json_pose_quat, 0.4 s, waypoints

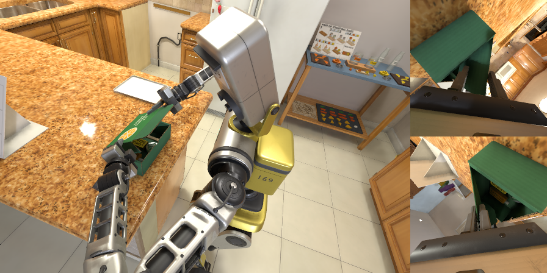R 409 -96 136, 56 69 -45, -59 -4 -80, 7. L 411 97 121, 42 -83 -37, 58 -7 81, 45. Base. Camera 77 496 677, 11 -71 -69, -95 -28 13
{"right": {"position": [0.409, -0.096, 0.136], "rotation": [0.520, -0.719, 0.456, -0.060], "gripper": 0.007}, "left": {"position": [0.411, 0.097, 0.121], "rotation": [0.559, 0.732, 0.390, -0.012], "gripper": 0.045}, "base": [0.000, 0.000, 0.000]}

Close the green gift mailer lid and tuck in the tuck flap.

{"right": {"position": [0.419, -0.093, 0.136], "rotation": [0.518, -0.712, 0.468, -0.068], "gripper": 0.000}, "left": {"position": [0.422, 0.096, 0.121], "rotation": [0.559, 0.731, 0.392, -0.015]}}
